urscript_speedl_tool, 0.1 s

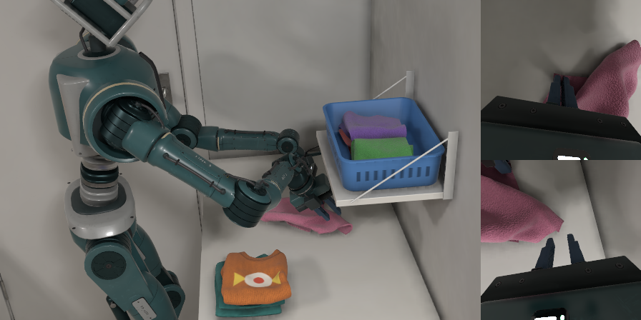R 170 1007 1516, 56 81 16, 83 -54 -14, 26. L 151 1067 1681, 39 92 -9, -22 0 -98, 4. Base. Camera 1845, -4 48 88, 100 8 0

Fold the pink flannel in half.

speedl(in_tool([0.000, 0.000, 0.000, 0.00, 0.00, 0.00]), a=5) # right
rq_move(195) # right
speedl(in_tool([0.013, -0.050, -0.091, -0.04, -0.02, 0.06]), a=5) # left
rq_move(255) # left
set_base([0.000, 0.000, 0.00])
